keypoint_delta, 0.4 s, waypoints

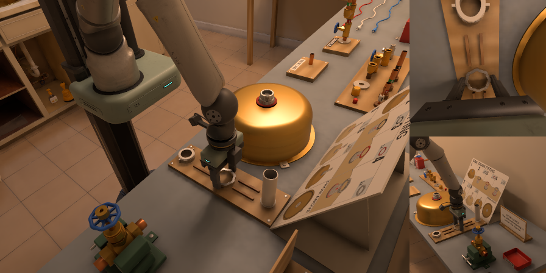R -2 558 466, 0 100 0, 64 0 77, 59. Camera 584, -7 67 74, 100 10 0

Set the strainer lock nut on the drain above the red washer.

R503447505530500493472501507
